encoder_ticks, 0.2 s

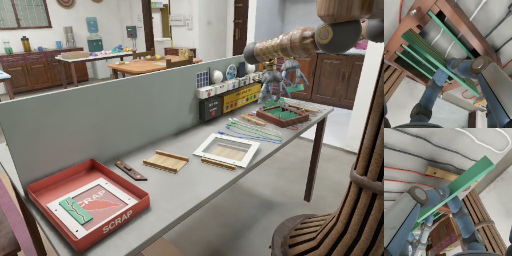R joints 66 85 -101 79 101 -100 -153, 588 -541 947, -41 15 -90, -87 21 44, 1, tips 0 -10 180, 125 0 172, 0 11 180, -128 0 171. L joints -15 76 -88 57 92 -92 -120, 575 -280 909, -27 7 -96, 94 -21 -28, 2, tips 0 10 178, 126 0 172, 0 -11 178, -125 0 172. Torso joints 362. Base. Camera -245 1143 1397, 69 -61 -39, -67 -74 -3
2801,3019,894,2946,3202,916,312,1,0,-10,180,125,0,172,0,11,180,-128,0,171,1873,2918,1041,2699,3090,998,681,2,0,10,178,126,0,172,0,-11,178,-125,0,172,362,0,0,2048

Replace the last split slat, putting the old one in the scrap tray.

2801,3019,894,2953,3204,917,321,0,0,-3,177,125,0,172,0,1,174,-127,0,172,1938,2933,1027,2796,3100,984,813,0,0,7,177,125,0,172,0,-5,175,-125,0,172,361,0,0,2048
